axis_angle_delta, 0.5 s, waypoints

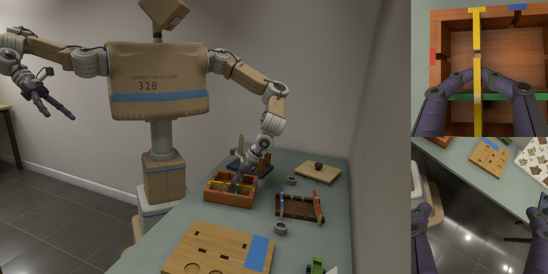R 228 -369 382, 46 58 -67, 89 -33 32, 126, tips 0 -74 146, 0 74 147. L 303 221 54, -26 -43 -87, -80 60 -6, 2, tips 0 7 145, 0 -11 146. Base. Camera 1152 -219 596, -88 34 -33, 35 94 1

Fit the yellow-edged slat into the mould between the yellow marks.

right position: 0.0 0.0 0.0; rotation: -0.53 -0.84 0.09 0.1
left position: 0.0 0.0 -1.2; gripper: 0.0; thumb: 0.0 -2.5 -1.5; index: 0.0 4.0 -2.8
base: 0.0 0.0 0.0
